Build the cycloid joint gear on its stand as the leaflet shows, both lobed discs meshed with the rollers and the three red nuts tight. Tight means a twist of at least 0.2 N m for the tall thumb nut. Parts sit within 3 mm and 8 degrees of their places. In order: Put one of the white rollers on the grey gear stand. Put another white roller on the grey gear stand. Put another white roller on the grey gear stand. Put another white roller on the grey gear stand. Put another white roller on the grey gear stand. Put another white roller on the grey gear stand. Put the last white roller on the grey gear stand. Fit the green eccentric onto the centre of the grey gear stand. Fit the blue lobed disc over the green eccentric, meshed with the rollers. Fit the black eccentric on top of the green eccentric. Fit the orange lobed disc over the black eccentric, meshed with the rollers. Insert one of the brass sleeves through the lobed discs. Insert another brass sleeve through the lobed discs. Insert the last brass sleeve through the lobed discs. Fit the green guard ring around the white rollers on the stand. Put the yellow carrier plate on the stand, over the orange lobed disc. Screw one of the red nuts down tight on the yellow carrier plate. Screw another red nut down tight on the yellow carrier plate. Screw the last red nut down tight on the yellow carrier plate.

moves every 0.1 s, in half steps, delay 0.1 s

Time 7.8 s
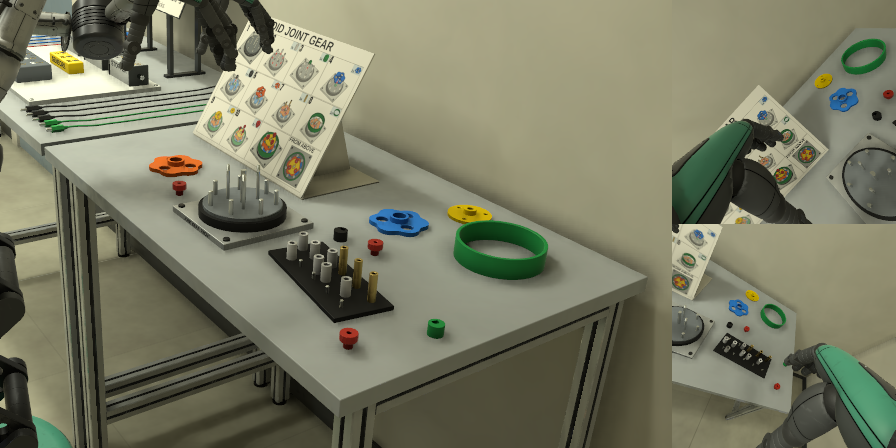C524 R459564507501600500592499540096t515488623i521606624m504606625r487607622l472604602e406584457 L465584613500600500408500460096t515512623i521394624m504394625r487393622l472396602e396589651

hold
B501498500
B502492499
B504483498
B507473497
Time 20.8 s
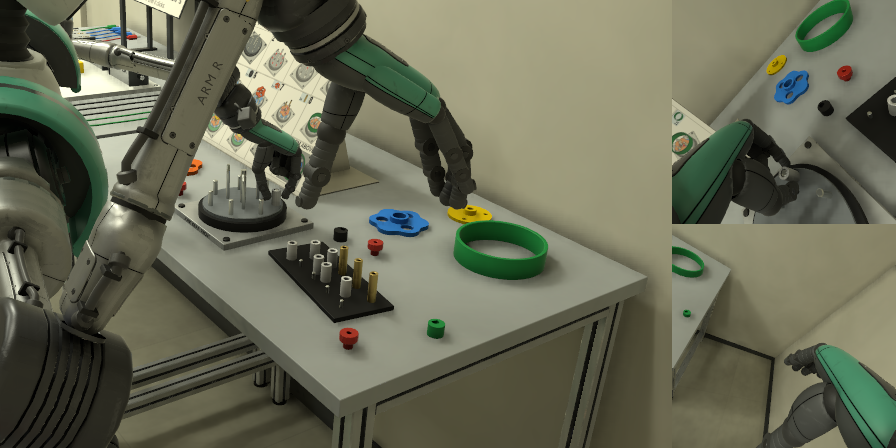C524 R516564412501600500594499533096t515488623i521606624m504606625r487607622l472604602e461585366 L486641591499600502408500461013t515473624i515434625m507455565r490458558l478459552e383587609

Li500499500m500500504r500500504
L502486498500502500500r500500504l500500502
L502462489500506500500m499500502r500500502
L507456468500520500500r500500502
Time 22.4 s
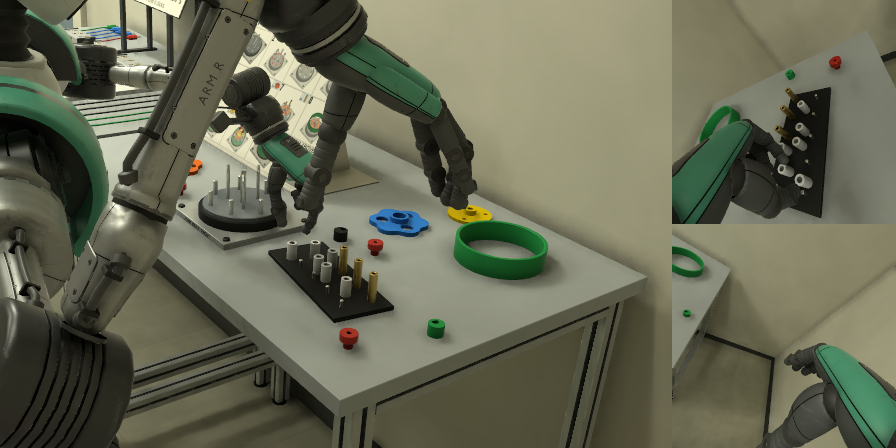C524 R516565412501600500594499533096t515488623i521606624m504606625r487607622l472604602e461585366 L495638553500600500410500543015t515474624i515432625m506457574r490460566l479461559e402598608

hold
L500522502
L500544502
L498550502
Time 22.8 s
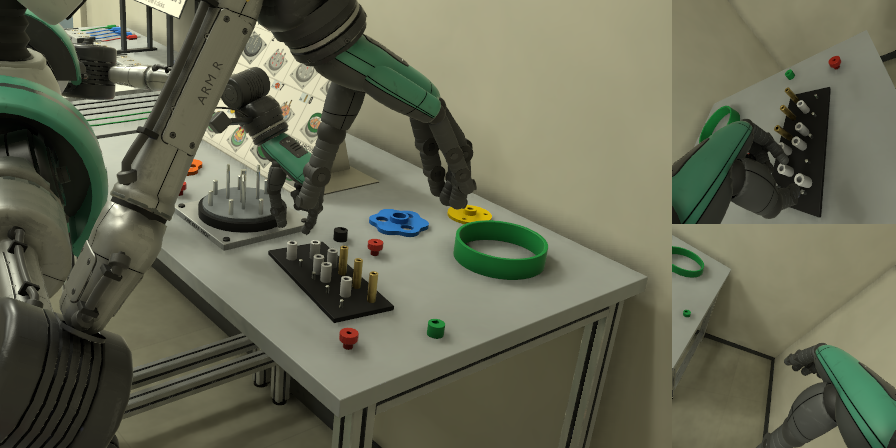C524 R516565412501600500594499533096t515488623i521606624m504606625r487607622l472604602e461585366 L495641553499600500410500543015t515474624i515432625m506457574r490460566l479461559e402599607

L500536500
L500520500
hold
hold
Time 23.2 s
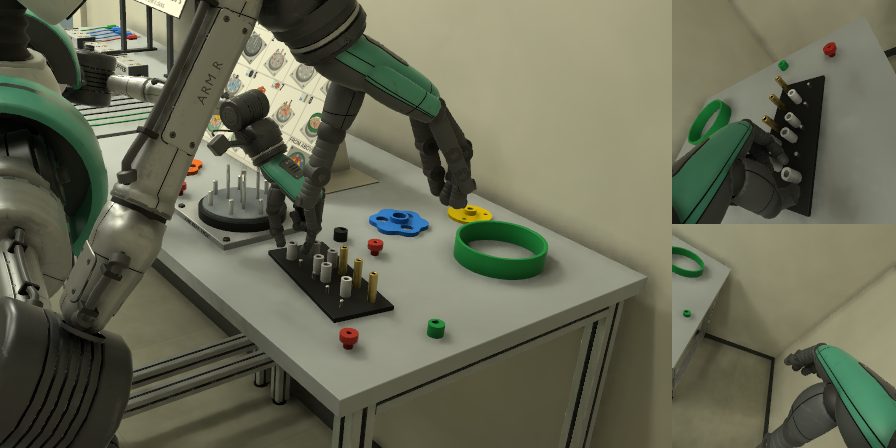C524 R516564412501600500594499533096t515488623i521606624m504606625r487607622l472604602e461585366 L495647553500600500410500543015t515474624i515432625m506457574r490460566l479461559e401601607

hold
Lt500496500i500504500
hold
Lt500496500i500504500
Lt500497500i500504500
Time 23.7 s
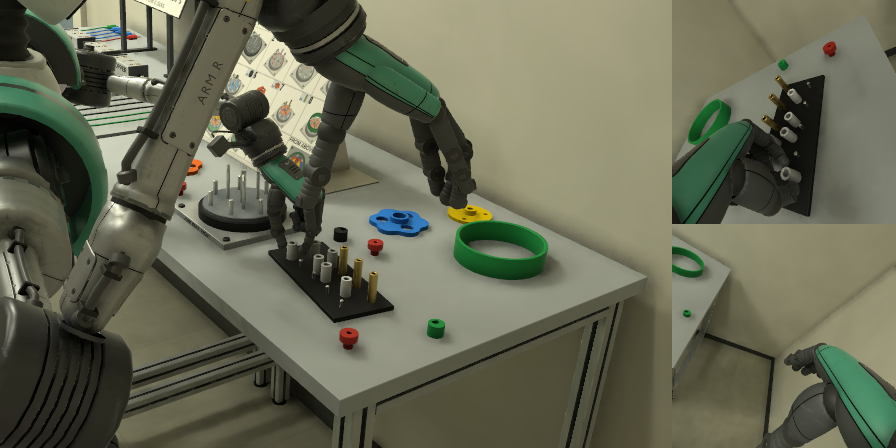C524 R516564412501600500594499533096t515488623i521606624m504606625r487607622l472604602e461585366 L495647553500600500410500543009t515470624i515435625m506457574r490460566l479461559e401601607

Lt500497500i500504500
Lt500497500i500504500
Lt500497500i500504500
Lt500499500i501505500
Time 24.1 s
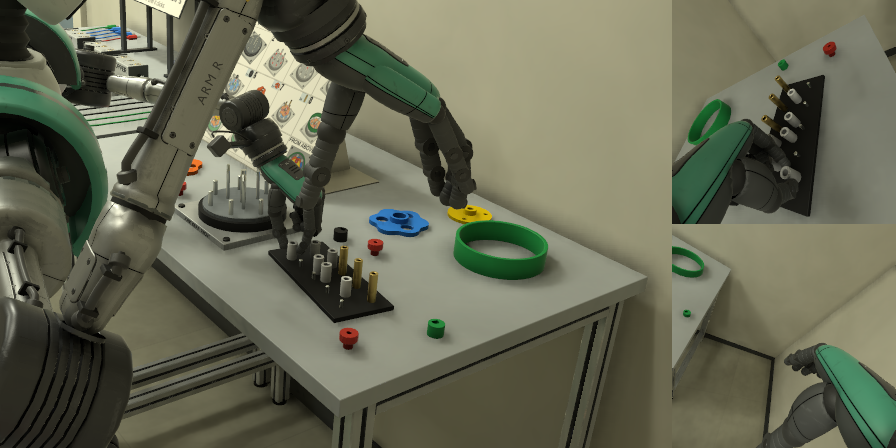C524 R516564412501600500594499533096t515488623i521606624m504606625r487607622l472604602e461585366 L495647553500600500410500543005t515468624i515439626m506456574r490460566l479461559e401601607

Lt500497499i500503499
Lt501493498i501506498m500500497r500499498l500499498
Lt501488496i501509496r500500497l501500497
Lt501489497m500500497r500500497l501499497
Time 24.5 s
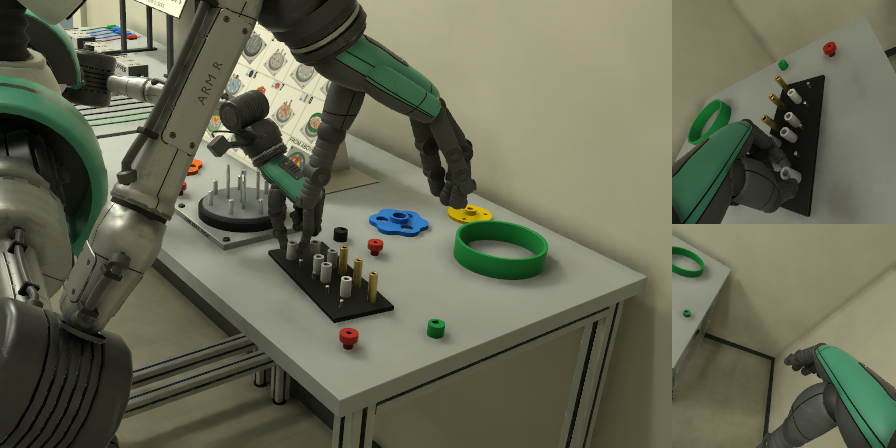C524 R516565412501600500594499533096t515488623i521606624m504606625r487607622l472604602e461585366 L495647553500600500410500543003t515467624i516441625m506456572r490460564l479461558e401601607

Lt501489497i502510497m500500497r500500497l501499498
Lm500500497r500500497l501499498
Lm500500497r500500497l500500498
Lm500500497r500500497l500500498
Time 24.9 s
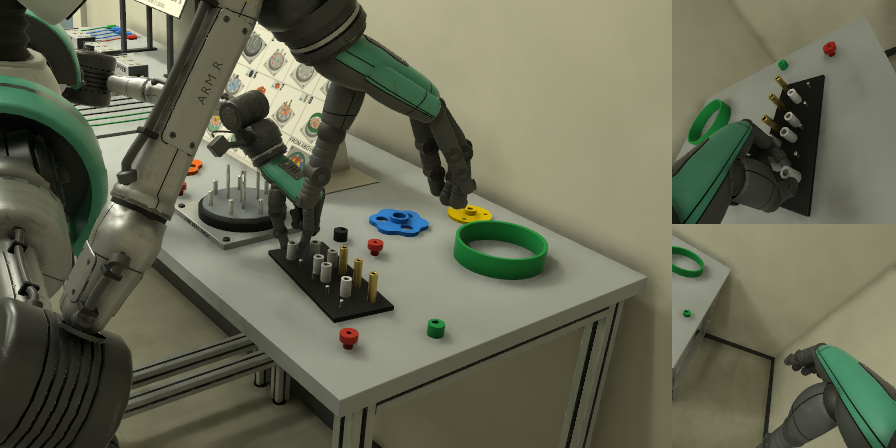C524 R516564412501600500594499533096t515488623i521606624m504606625r487607622l472604602e461585366 L495647553500600500410500543003t515466624i516441625m506456569r490460561l479460555e401601607

L500490500
L498472500m500500497r500499497l500499498
L492456513500494500500
L478446538500482500500m500500497l500499498
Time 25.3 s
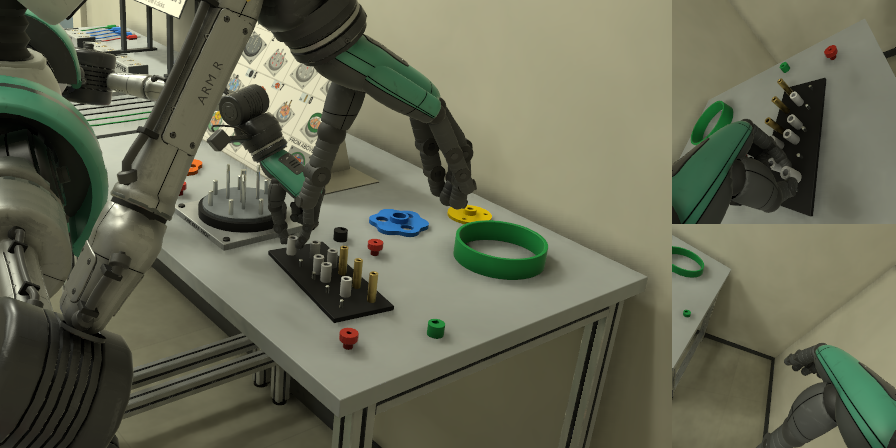C524 R516565412501600500594499533096t515488623i521606624m504606625r487607622l472604602e461585366 L495643554500600500409500542003t515466624i516441625m507456566r490459557l479459552e401599608

L465446558500472500500
L458454569500466500500m500499498r499499499l500499499
L457462574500464502500
L455468574500464502500
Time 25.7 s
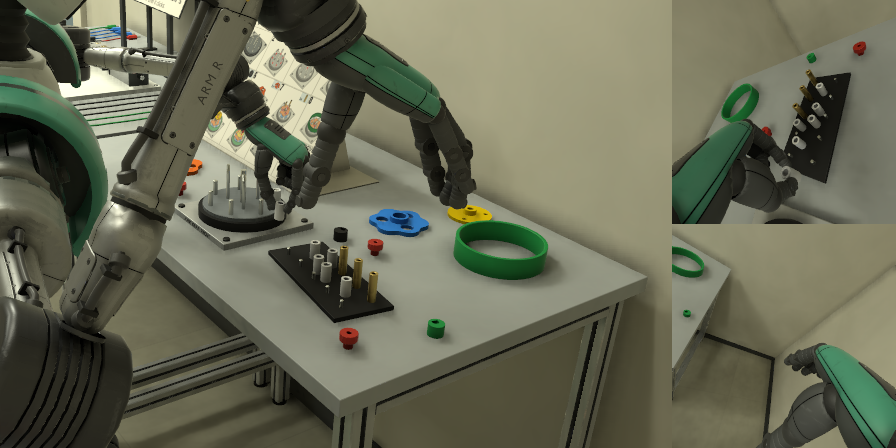C524 R516564412501600500594499533096t515488623i521606624m504606625r487607622l472604602e461585366 L487633567500600500402500521003t515466624i516441625m507455563r490458556l478458551e387588610

L460476565500468500500r500498499
L468488552500474500500
L479502536500484502500
L491512518500492502500
